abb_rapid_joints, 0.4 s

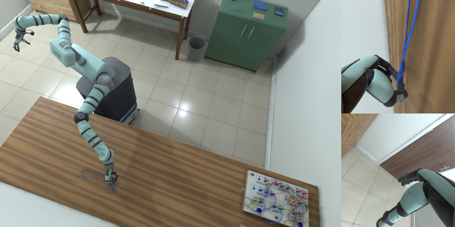R joints -66 55 99 122 133 -84 11, 245 -551 188, -1 -15 -99, 100 -1 -1, 81, tips 13 -10 103, 18 89 104, 3 90 105. L joints 109 32 123 73 -42 -38 -108, 580 701 30, -10 69 -72, -99 -14 0, 1, tips 15 -29 91, 15 -48 92, 6 -36 54. Torso joints 113. Base. Camera 582 1022 1384, -41 -21 -89, -57 82 7
T_ROB_R: MoveAbsJ [-66.4,54.8,99.5,121.8,132.8,-83.5,10.9], vmax, fine, tool0;
T_ROB_R: g_MoveTo 80.6;
T_ROB_R: Set_thumb [12.6,-10.4,103.3];
T_ROB_R: Set_index [17.8,89.0,104.3];
T_ROB_R: Set_middle [3.4,89.6,105.3];
T_ROB_L: MoveAbsJ [108.9,32.4,123.3,72.6,-42.4,-38.0,-108.3], vmax, fine, tool0;
T_ROB_L: g_MoveTo 1.3;
T_ROB_L: Set_thumb [14.7,-28.6,90.9];
T_ROB_L: Set_index [15.3,-48.5,92.1];
T_ROB_L: Set_middle [5.7,-36.4,54.4];
Set_torso [113.5];
Set_base [0.0,0.0,0.0];

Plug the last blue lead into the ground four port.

T_ROB_R: MoveAbsJ [-66.3,54.9,99.0,121.9,132.3,-83.3,11.0], vmax, fine, tool0;
T_ROB_L: MoveAbsJ [115.9,31.6,119.2,88.1,-46.2,-38.1,-105.8], vmax, fine, tool0;
T_ROB_L: g_MoveTo 0.0;
T_ROB_L: Set_thumb [16.8,-45.5,79.9];
T_ROB_L: Set_index [19.3,-32.4,80.2];
T_ROB_L: Set_middle [5.8,-37.5,52.6];
Set_torso [115.1];
Set_base [0.1,-0.1,0.0];
